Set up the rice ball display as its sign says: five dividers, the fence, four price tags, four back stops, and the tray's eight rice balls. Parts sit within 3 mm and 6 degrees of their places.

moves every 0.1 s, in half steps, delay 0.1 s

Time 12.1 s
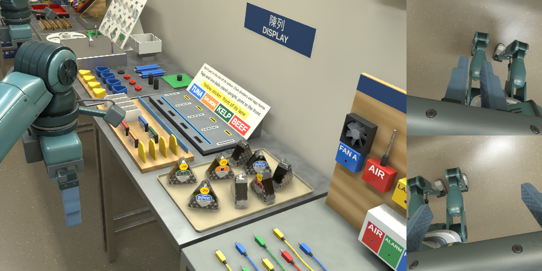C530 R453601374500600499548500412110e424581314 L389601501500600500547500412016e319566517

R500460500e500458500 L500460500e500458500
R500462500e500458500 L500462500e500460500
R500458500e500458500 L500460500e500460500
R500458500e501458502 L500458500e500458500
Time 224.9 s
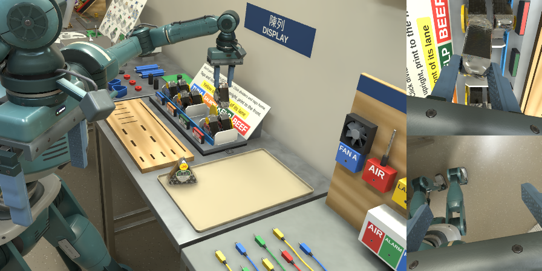C530 R459581351500600500474500403110e396561329 L522634570500600499406500465035e449603579

L462536559501476502500
L480536532501486502500
L492532512
L497518503
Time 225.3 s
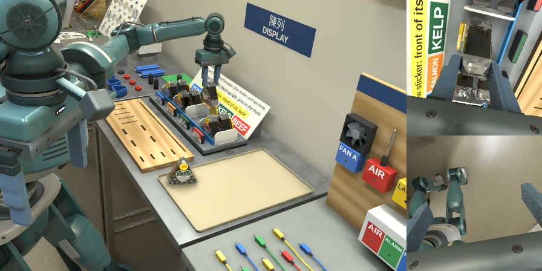C530 R459581351500600500474500403110e396561329 L515642581500600499413499451035e442603580

hold
hold
L502500499
hold
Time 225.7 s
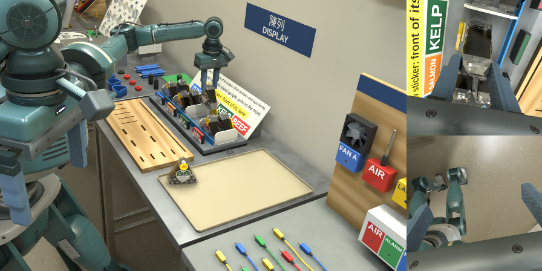C530 R459581351500600500474500403110e396561329 L515643581500600500413499451035e442603580

L502508499
L500520500
L500536500
L500548500
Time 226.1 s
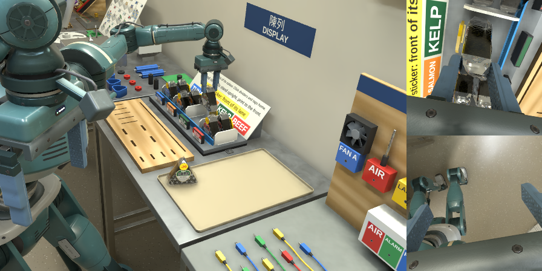C530 R459581351500600500474500403110e396561329 L515647581500600500413499451035e441603580

L500550500
L498544501
L498534501
L500526500
